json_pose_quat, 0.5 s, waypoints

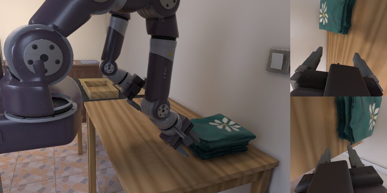R 488 -105 84, 68 13 -72, 71 15 69, 52. L 451 147 167, 77 -11 -63, -62 8 -78, 94. Base. Camera 84 -642 437, 38 88 -28, 92 -38 5
{"right": {"position": [0.488, -0.105, 0.084], "rotation": [0.238, 0.587, 0.718, 0.287], "gripper": 0.052}, "left": {"position": [0.451, 0.147, 0.167], "rotation": [0.282, -0.592, 0.680, -0.328], "gripper": 0.094}, "base": [0.000, 0.000, 0.000]}

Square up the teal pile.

{"right": {"position": [0.459, -0.130, 0.143], "rotation": [0.274, 0.588, 0.692, 0.316], "gripper": 0.090}}
